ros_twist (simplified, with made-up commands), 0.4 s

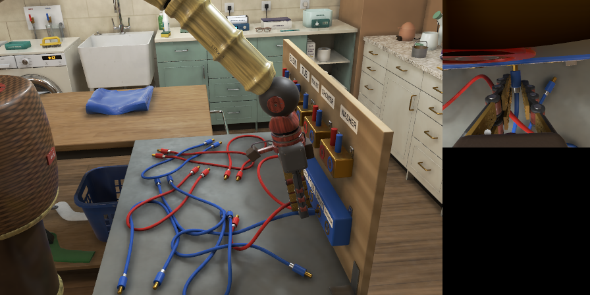R 822 -217 120, 22 -1 -98, -3 -100 0, 16. Base. Camera 593 -994 664, 5 90 -44, 100 -8 -4

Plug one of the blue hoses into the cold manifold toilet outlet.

twist: {linear: {x: 0.002, y: 0.000, z: 0.000}, angular: {x: 0.00, y: 0.00, z: 0.00}}
gripper: {position: 0.000}
cmd_vel: {linear: {x: 0.000, y: 0.000}, angular: {z: 0.000}}
